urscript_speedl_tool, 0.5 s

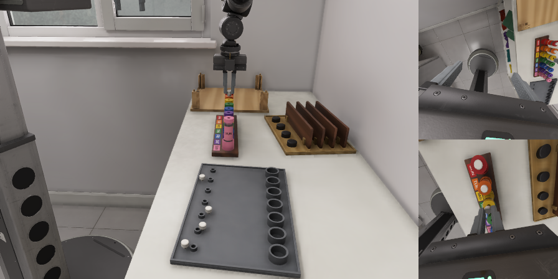R 70 316 1088, 0 100 -1, 100 0 -6, 14. L -295 56 1280, 0 100 0, 85 0 -52, 110. Camera 473, 0 42 91, 100 0 0

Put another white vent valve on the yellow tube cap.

speedl(in_tool([0.002, 0.000, 0.006, 0.00, 0.00, 0.00]), a=5) # right
rq_move(255) # right
speedl(in_tool([0.000, 0.000, 0.000, 0.00, 0.00, 0.00]), a=5) # left
rq_move(0) # left
